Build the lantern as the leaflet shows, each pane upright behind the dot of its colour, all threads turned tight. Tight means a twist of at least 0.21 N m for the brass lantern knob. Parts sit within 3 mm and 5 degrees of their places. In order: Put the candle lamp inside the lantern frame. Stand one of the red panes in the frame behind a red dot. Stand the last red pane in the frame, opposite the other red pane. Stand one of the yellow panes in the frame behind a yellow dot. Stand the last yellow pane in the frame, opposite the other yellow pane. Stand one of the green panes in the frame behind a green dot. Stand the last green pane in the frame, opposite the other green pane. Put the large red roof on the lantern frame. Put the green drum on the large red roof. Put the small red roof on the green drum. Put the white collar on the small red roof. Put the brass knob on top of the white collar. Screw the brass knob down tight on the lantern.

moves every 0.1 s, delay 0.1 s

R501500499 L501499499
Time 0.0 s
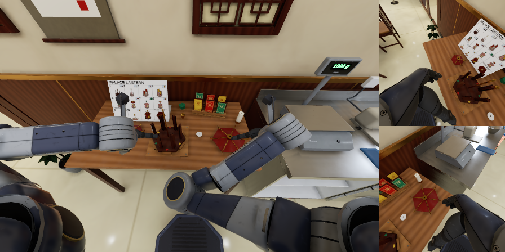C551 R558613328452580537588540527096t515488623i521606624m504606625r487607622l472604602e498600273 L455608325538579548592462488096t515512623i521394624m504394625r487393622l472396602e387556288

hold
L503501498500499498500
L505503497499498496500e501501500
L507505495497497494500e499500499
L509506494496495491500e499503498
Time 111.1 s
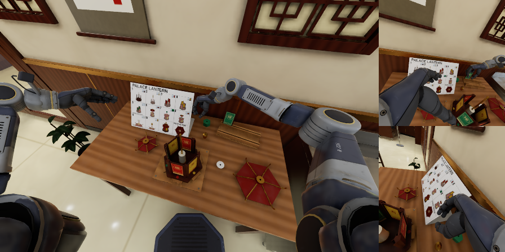C551 R516625376473594481440499580017t515531624i523563625m507564625r490540566l478538559e595569304 L421588346578562488485500401096t515512623i521394624m504394625r487393622l472396602e381591257

R528500514500518500500e509490496
R528501513500518500500
R529501512500518499500
R529502511500518499500
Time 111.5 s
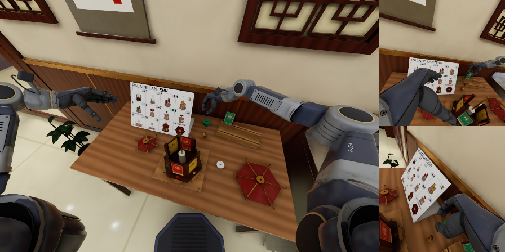C551 R527625383469594489464499593017t515531624i523563625m507564625r490540566l478538559e600564302 L421587346578562488485500401096t515512623i521394624m504394625r487393622l472396602e381591257

R529502511500518499500
R529503510500518500500e504486498
R530503509500518500500
R530504508500518499500
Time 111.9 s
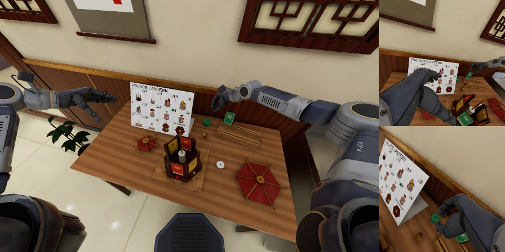C551 R540627388468595497491500600017t515531624i523563625m507564625r490540566l478538559e602558300 L421587346578562488485500401096t515512623i521394624m504394625r487393622l472396602e381591257

R529505508500518499500
R530505508500518499500
R530506507500518499500e498492501
R530508506500518500500e497493502
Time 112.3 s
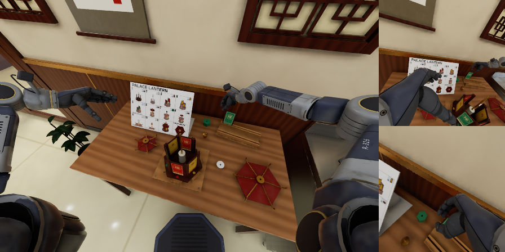C551 R553629393469595505518500598017t515531624i523563625m507564625r490540566l478538559e602554299 L421587346578562488485500401096t515512623i521394624m504394625r487393622l472396602e381591257

R530510505500517500500
R530513505500516499500
R526516504500512499500
R516516502500507500500
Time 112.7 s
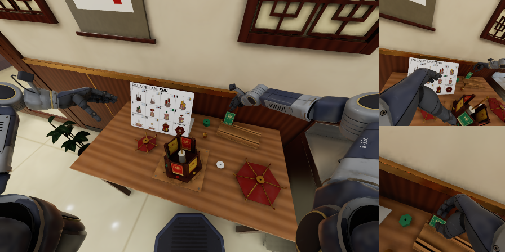C551 R566634396472595513541500591017t515531624i523563625m507564625r490540566l478538559e602555300 L421587347578562488485500401096t515512623i521394624m504394625r487393622l472396602e381591257

R508512501500503500500
R503506500
R501502499
hold
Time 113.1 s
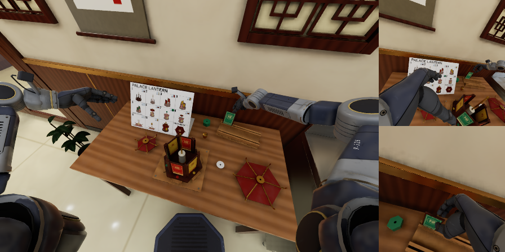C551 R569639397473595514545500589017t515531624i523563625m507564625r490540566l478538559e602558300 L421587346578562488485500401096t515512623i521394624m504394625r487393622l472396602e381591257

hold
R501499499500501500500
hold
hold
hold
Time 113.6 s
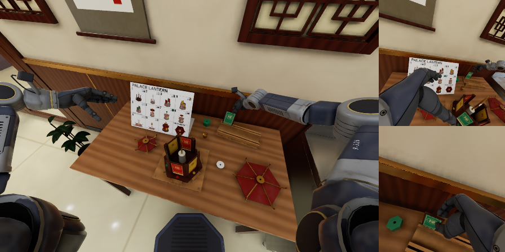C551 R570639397473595514546500589017t515531624i523563625m507564625r490540566l478538559e602558300 L421587346578562488485500401096t515512623i521394624m504394625r487393622l472396602e381591257

hold
hold
R499499498
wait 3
R498506506500498500500e493506506
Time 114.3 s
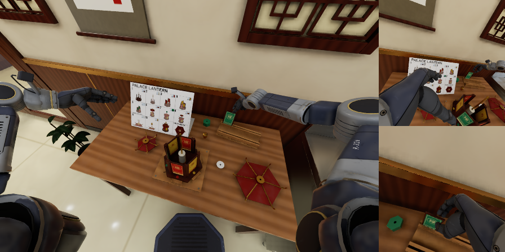C551 R569639396473595514545500589017t515531624i523563625m507564625r490540566l478538559e602557300 L421587346578562488485500401096t515512623i521394624m504394625r487393622l472396602e381591257

R496512512501497501500e488515510
R496515511501497501500e488518510
R498517507500498500500
R499516503
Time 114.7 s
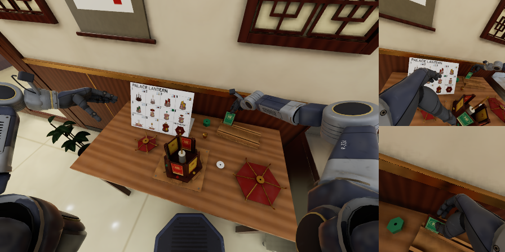C551 R568646401472595513542500591017t515531624i523563625m507564625r490540566l478538559e597564303 L421588346578562488485500401096t515512623i521394624m504394625r487393622l472396602e381591256

R500514499
R501507498
hold
R500500499
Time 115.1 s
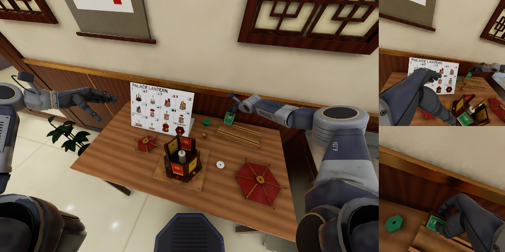C551 R568649401472595513542500591017t515531624i523563625m507564625r490540566l478538559e596567304 L421588346578562488485500401096t515512623i521394624m504394625r487393622l472396602e381591257

hold
hold
hold
Rt500502500i501496500m500496500
Rt500503500
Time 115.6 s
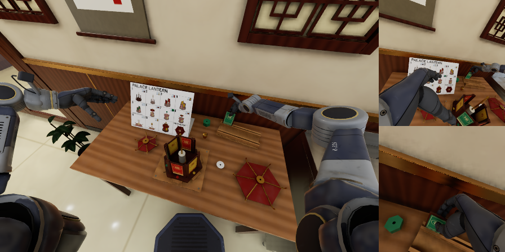C551 R568650402472595513542500591016t515531624i524562625m507563625r490540566l478538559e596567304 L421588346578562488485500401096t515512623i521394624m504394625r487393622l472396602e381591257

Ri500495500m500495500
Rt500503500i500495500m500495500
Rt500503501i500495500m500495500
Ri500495500m500495500
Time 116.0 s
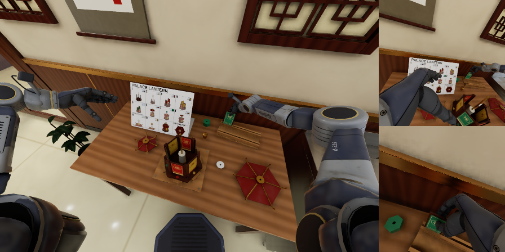C551 R568650402472595513542500591006t515535624i524555625m507556625r490540566l478538559e596567304 L421588346578562488485500401096t515512623i521394624m504394625r487393622l472396602e381591257

Rt500504500i500495500m500495500
Rt500506500m500496500
Rt500505498i499498499m499499499
Rt501510497i498496498m499497498r500500498l501501498
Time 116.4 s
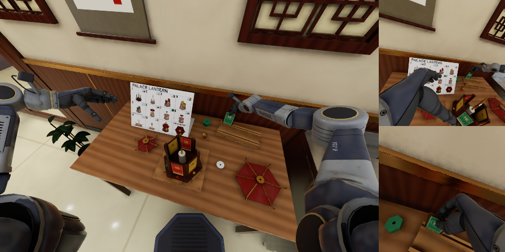C551 R568650402472595513542500591002t515536625i524553626m507553626r490540566l478538559e596567304 L421588346578562488485500401096t515512623i521394624m504394625r487393622l472396602e381591257

R500498499t501514495i498494497m499495497r500500497
R500489499r500500497l501501497
R500480498t501514495i498493497m500493497r500500497
R500474498500499500500r500500497l500500498e505486497
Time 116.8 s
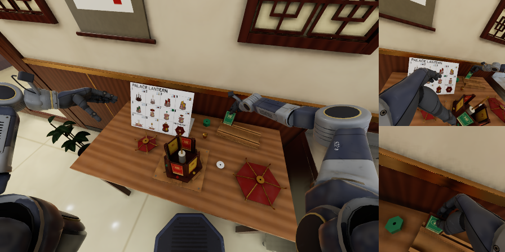C551 R567646401472595513542500591000t515538624i524553625m506553625r490540562l479540556e597564303 L421588346578562488485500401096t515512623i521394624m504394625r487393622l472396602e381591256

R499472497500497500500r500500497l500500498e505483497
R495472493500493501500
R490473488499488502500r500501497l500501498
R488476486499484502500
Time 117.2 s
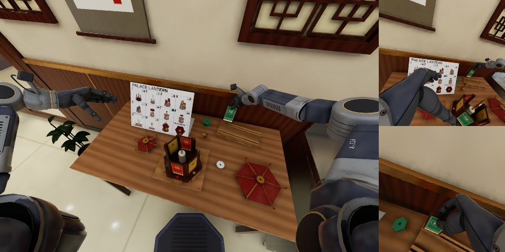C551 R565633399470595509532501595000t515538624i523553625m507553625r490541559l479540554e602558300 L421587346578562488485500401096t515512623i521394624m504394625r487393622l472396602e381591257

R487480486500482502500
R487483485499481502500r500501498l500501498
R486484485499481502500
R485485485499481501500e504506495
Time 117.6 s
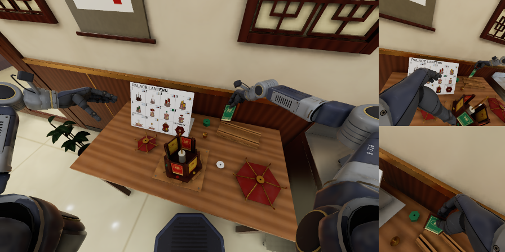C551 R559625393466594499505502600000t515538624i523553625m507553625r490542557l478541551e606561296 L421587346578562488485500401096t515512623i521394624m504394625r487393622l472396602e381591257

R485486484499481501500e502506497
R485486484499481502500e500507500
R485487484499481502500
R485486484499482502500
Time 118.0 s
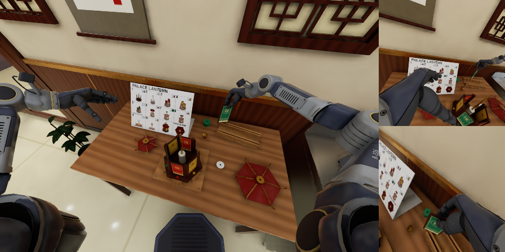C551 R552620386466593488477504597000t515538624i523553625m507553625r490542556l478541551e607563295 L421588347578562488485500401096t515512623i521394624m504394625r487393622l472396602e381591257

R484487484499482502500
R484488484499481502500
R484488484499481502500
R484489483499481501500
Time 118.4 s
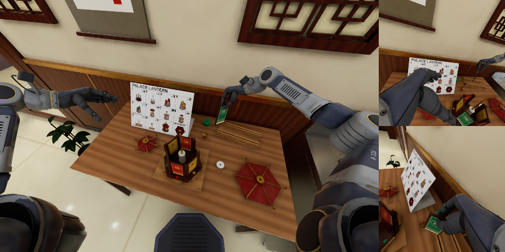C551 R545614379468592478450504587000t515538624i523553625m507553625r490542556l478541551e605566296 L421587347578562488485500401096t515512623i521394624m504394625r487393622l472396602e381591257

R483489483499481501500e490498509
R484489483499482502500e490498509
R483489482499482502500e489498510
R483490482499482502500
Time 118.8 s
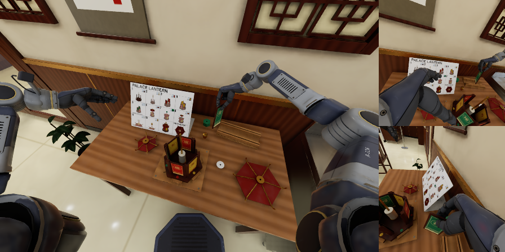C551 R538610371474591468428504569000t515538624i523553625m507553625r490542556l478541551e602565300 L421588346578562488485500401096t515512623i521394624m504394625r487393622l472396602e381591257

R483490483499482502500
R483491483499482502500
R482492482499481501500
R482492482499481501500
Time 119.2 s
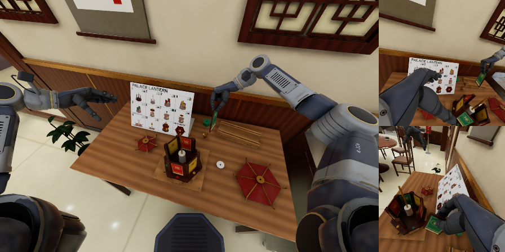C551 R530606364482590461412502547000t515538624i523553625m507553625r490542556l478541551e596565304 L421587346578562488485500401096t515512623i521394624m504394625r487393622l472396602e381591257

R483492482499482502500e482495513
R482492481499482502500
R482493481499482501500
R482494481499481502500
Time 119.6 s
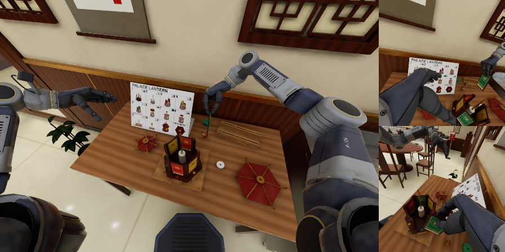C551 R522603356492589456402501520000t515538624i523553625m507553625r490542556l478541551e589563309 L421587346578562488485500401096t515512623i521394624m504394625r487393622l472396602e381591257

R482495481499481502500t502513496i499494498m499493496r499501499
R482497481499482502500
R482499480499482501500
R482502480499484501500
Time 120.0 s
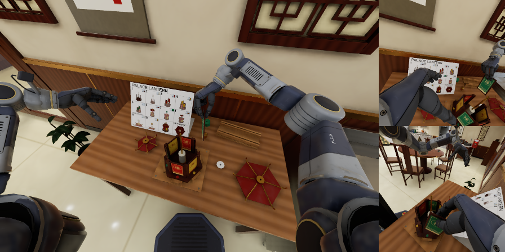C551 R514602348502589454400498492000t515537625i524553626m507553625r490543556l478541551e580564313 L421587346578562488485500401096t515512623i521394624m504394625r487393622l472396602e381591257

R483506481499486501500e482500506
R489510486499490501500e486504504
R494512491500494501500e492505502
R497509495e495504502
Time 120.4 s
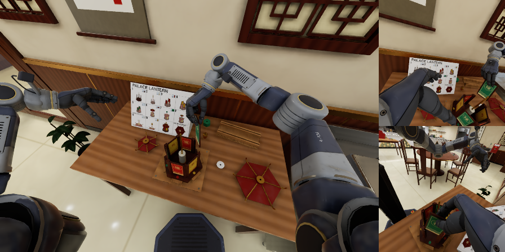C551 R509606342509588453403497476000t515537625i524553626m507553625r490543556l478541551e575566314 L421588346578562488485500401096t515512623i521394624m504394625r487393622l472396602e382591257

R499504497500499500500e496502501
Re497503500
hold
hold
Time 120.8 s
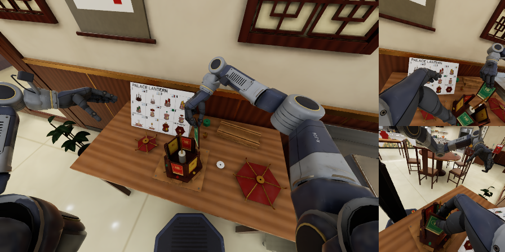C551 R508607342509588453403497475000t515537625i524553626m507553625r490543556l478541551e575567314 L421588346578562488485500401096t515512623i521394624m504394625r487393622l472396602e382591257

hold
hold
hold
R502499499
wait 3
R501501498
R501503497
R501505497500499501500
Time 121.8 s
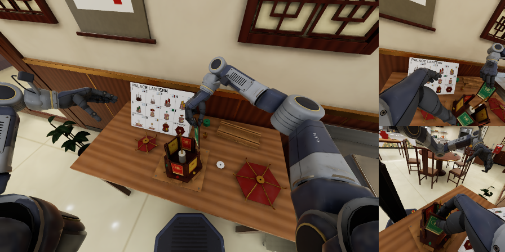C551 R508607342509588454403497476000t515537625i524553626m507553625r490543556l478541551e575567314 L421588346578562488485500401096t515512623i521394624m504394625r487393622l472396602e382591257

R501505498
R501504498
R501504498
R501504499
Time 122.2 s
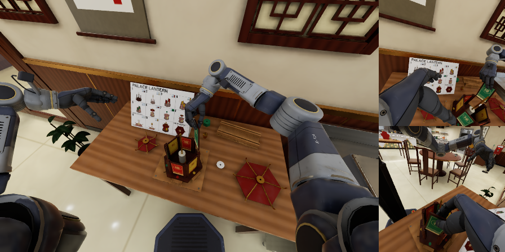C551 R508610341509588453403496475000t515537625i524553626m507553625r490543556l478541551e575569314 L421588346578562488485500401096t515512623i521394624m504394625r487393622l472396602e382591257

R501503500
R501501501
R501500500501500500500
R501500499502500501500
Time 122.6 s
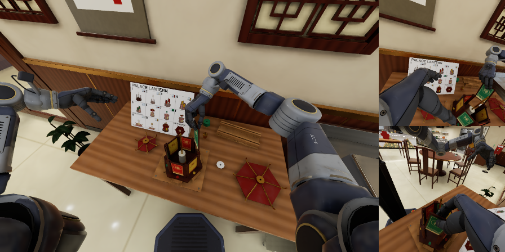C551 R508611342509588454403496475000t515537625i524553626m507553625r490543556l478541551e574569314 L421588346578562488485500401096t515512623i521394624m504394625r487393622l472396602e381591257

R501501497503500501500
R502503495503500501500
R502504494503501501500
R502504494503501501500
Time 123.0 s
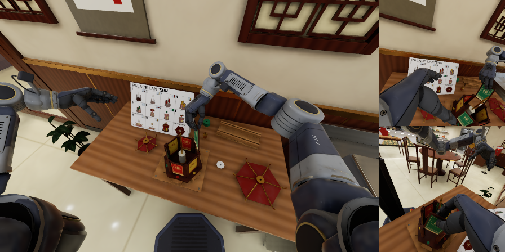C551 R508612341508590457403496474000t515537625i524553626m507553625r490543556l478541551e578570313 L421588346578562488485500401096t515512623i521394624m504394625r487393622l472396602e382591257

R502503494504500501500e509498497
R502503494504500501500
R503502495
R502501497
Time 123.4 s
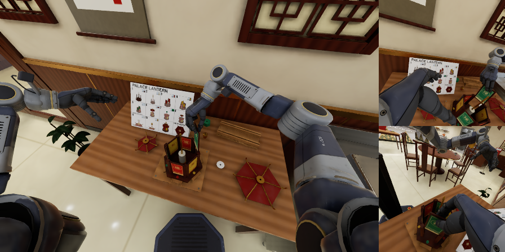C551 R509614339506592462403496475000t515537625i524553626m507553625r490543556l478541551e582570312 L421588346578562488485500401096t515512623i521394624m504394625r487393622l472396602e381591257

hold
hold
R502506495504499501500
R503514491507499501500
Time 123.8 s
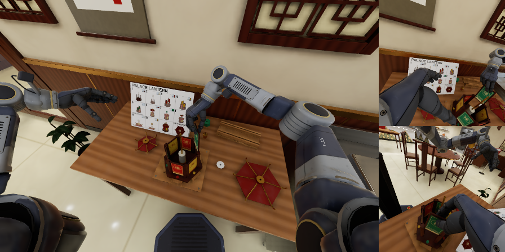C551 R509615339506593464403496474000t515537625i524553626m507553625r490543556l478541551e583571311 L421588346578562488485500401096t515512623i521394624m504394625r487393622l472396602e382591257

R503524491505500501500
R502531494503500501500
R501536498e498516497
R501537500t500513496m499494497e494515499
